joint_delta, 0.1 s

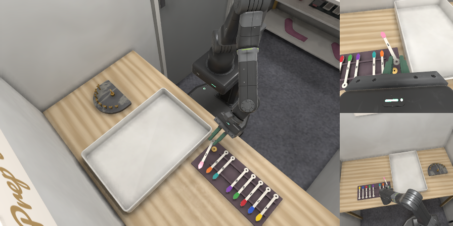R joints -49 35 93 111 -43 103, 486 312 945, 75 -10 -65, -9 -100 5, 17. Torso joints 441. Base. Camera 834 492 1864, -29 -39 -87, -73 68 -7

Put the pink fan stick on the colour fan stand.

R572460565433606485483 B500500500
